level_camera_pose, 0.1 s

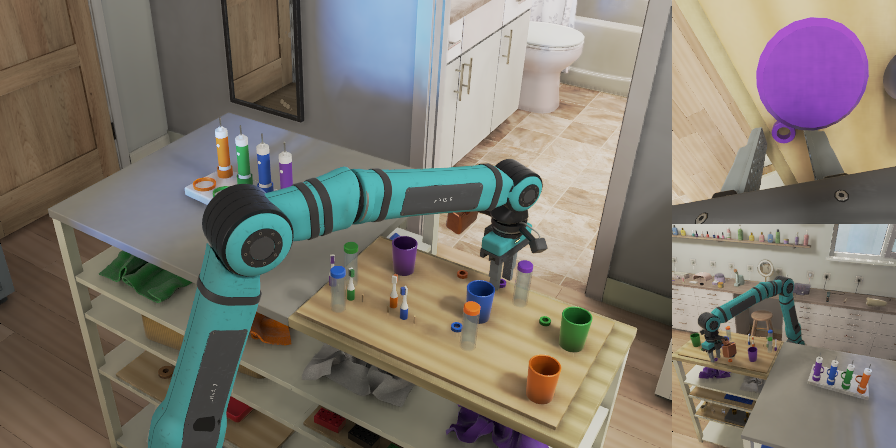R 334 949 1244, 0 100 0, -71 0 -70, 36. Base. Camera 1856, -1 55 84, 100 1 0
R583737561500600500429500430036 B500500500

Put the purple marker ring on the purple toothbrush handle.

R583738561500600500429500430036
